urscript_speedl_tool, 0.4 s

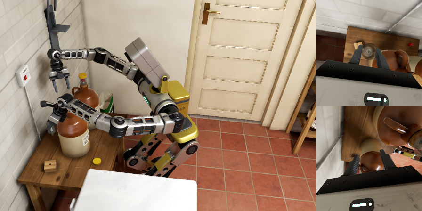R -517 1042 1439, 12 97 -21, 87 0 49, 60. L -512 1075 1157, -52 85 9, 17 0 99, 38. Base. Camera 1984, 3 62 78, 100 -5 0

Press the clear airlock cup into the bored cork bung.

speedl(in_tool([0.000, 0.000, 0.000, 0.00, 0.00, 0.00]), a=5) # right
rq_move(116) # right
speedl(in_tool([0.068, 0.095, -0.194, 0.00, 0.00, 0.00]), a=5) # left
rq_move(189) # left
set_base([0.000, 0.000, 0.000])
